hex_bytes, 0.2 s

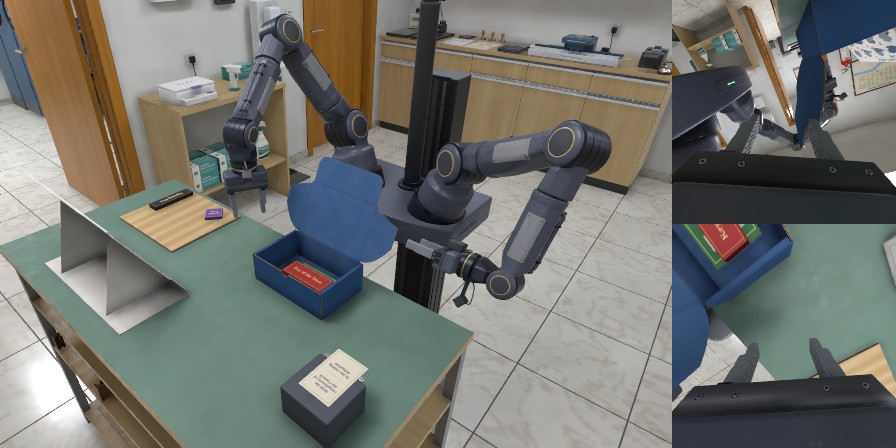R -238 629 1080, 0 100 0, -93 0 -36, 66. L 206 630 915, -75 1 66, -59 -43 -68, 64. Base. Camera 770, 0 53 85, 100 0 0

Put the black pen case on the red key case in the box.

6009207D180680696B65C8008008008008008006AC800800800
